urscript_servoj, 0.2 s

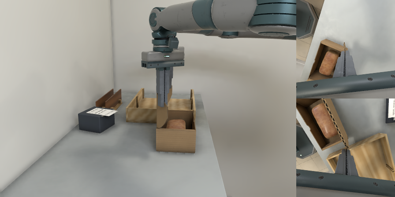R joints 92 25 -88 69 90 -93 -14, 745 -183 186, 1 0 -100, 84 -54 0, 2. L joints 96 15 -97 64 -83 88 -8, 745 90 187, 0 0 -100, 84 55 0, 2. Torso joints 780. Base. Camera 680 895 415, 13 -96 -26, -99 -14 -1
servoj([1.6055, 0.4400, -1.5407, 1.2025, 1.5782, -1.6146, -0.2360]) # right
rq_move(252) # right
servoj([1.6820, 0.2632, -1.6956, 1.1191, -1.4404, 1.5309, -0.1444]) # left
rq_move(252) # left
set_torso([0.780])
set_base([0.000, 0.000, 0.0000])

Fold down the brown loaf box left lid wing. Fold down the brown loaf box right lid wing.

servoj([1.6017, 0.4439, -1.5341, 1.2377, 1.5747, -1.6191, 0.0308]) # right
rq_move(255) # right
servoj([1.6872, 0.2630, -1.7026, 1.1488, -1.4333, 1.5260, 0.1197]) # left
rq_move(255) # left
set_base([0.000, 0.000, -0.0004])
